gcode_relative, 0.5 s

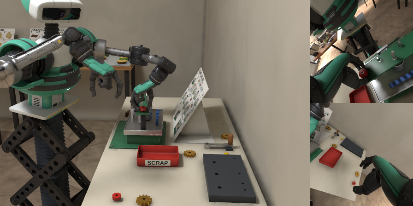R 417 -242 339, 0 1 -100, 98 19 0, 67, tips 15 6 124, 24 88 125, 6 87 125, -10 40 66, -22 39 59. L 426 73 184, 0 1 -100, 97 25 0, 28, tips 14 -22 125, 24 -66 126, 6 -65 126, -10 -43 55, -22 -42 50. Base. Camera 961 -1244 692, -32 89 -33, 94 34 0

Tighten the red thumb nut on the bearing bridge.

T1 G91 G1 X0.0 Y0.0 Z0.0 A0.0 B0.0 C0.0 S66.9
T2 G91 G1 X0.0 Y0.0 Z0.0 A0.0 B0.0 C0.0 S39.4
T2 M100 (thumb) 0.7 1.2 -0.2
T2 M100 (index) -1.0 -6.1 -0.2
T2 M100 (middle) 0.0 -8.3 -0.4
T2 M100 (ring) 0.4 2.6 8.8
T2 M100 (little) 0.6 3.1 7.5
